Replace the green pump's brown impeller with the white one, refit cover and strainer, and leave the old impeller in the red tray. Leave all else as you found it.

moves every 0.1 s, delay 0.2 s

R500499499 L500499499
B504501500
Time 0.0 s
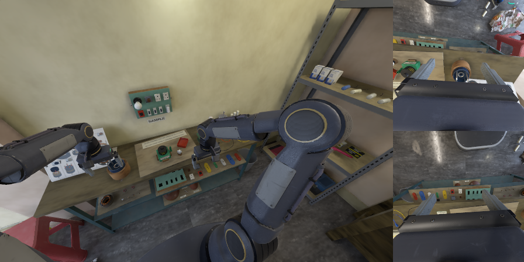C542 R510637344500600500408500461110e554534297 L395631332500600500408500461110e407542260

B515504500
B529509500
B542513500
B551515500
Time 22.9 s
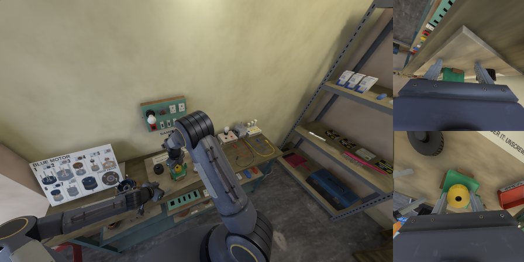C542 R469674360500600500556500583050e497556318 L450686339533573560412500548076e368616266

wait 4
R501500499500482500500
R501500499500463500500
R501500499500451500500
R501500499499446500500
R501500499499444500500
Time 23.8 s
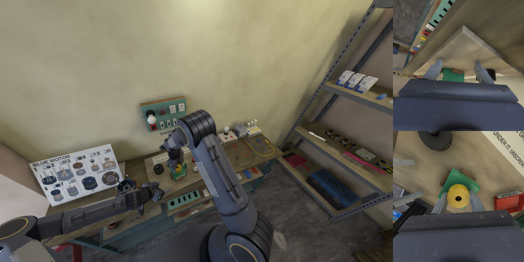C542 R469674360500600500524500597050e501556320 L450686339533573560412500548076e368616266

R501500499500443500500
R501500499499443500500
R501500499499445500500e519506515
R501500499499444500500
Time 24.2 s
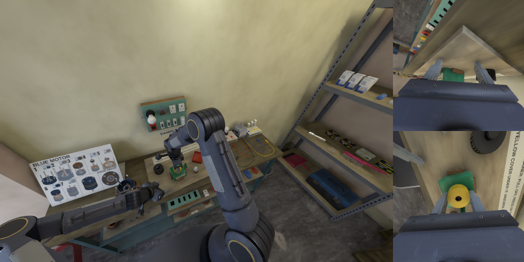C542 R469674360500600500445500584050e508557325 L450686339533573560412500548076e368616266

R501500500499445500500
R501500500499444500500
R501500500500444500500
R500500500500445500500
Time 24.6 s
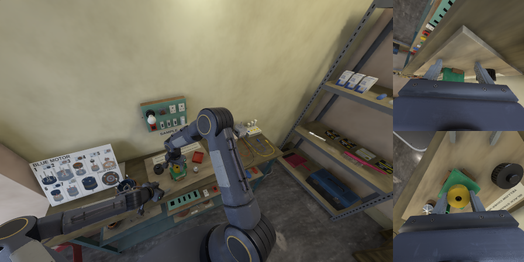C542 R469674360500600500400500504050e515559331 L450687339533573560412500548076e368616266

R500500499500445500500e515511512
R501500499500446500500
R501500500500446500500
R500500500500445500500
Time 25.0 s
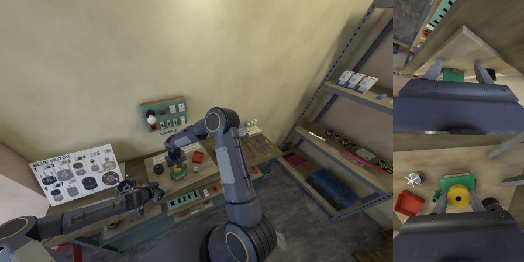C542 R469674360500600500422500437050e522563335 L450686339533573560412500548076e368616266

R500499500500445500500
R500499499500445500500
R500500499500445500500e512512509
R500500499500445500500
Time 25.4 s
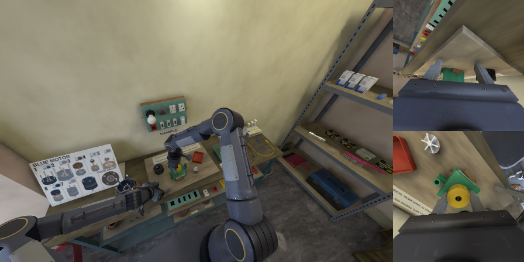C542 R469674360500600500504500400050e527567339 L450686339533573560412500548076e368616266

R500499499500444501500
R500499499500445501500
R500499499500444500500
R500500499500446500500e509513507
